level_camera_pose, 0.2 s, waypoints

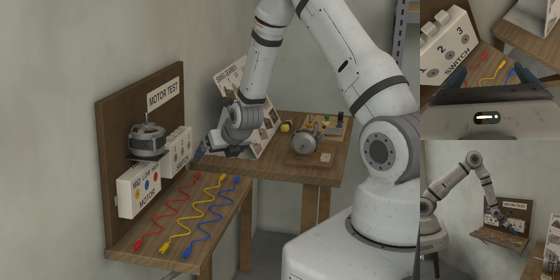R 17 520 1366, -31 70 64, 91 3 41, 110. Base. Camera 619, 0 33 94, 100 1 0
R504630591469570564591503541110 B500500500

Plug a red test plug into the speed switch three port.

R502631591466568565589502545110
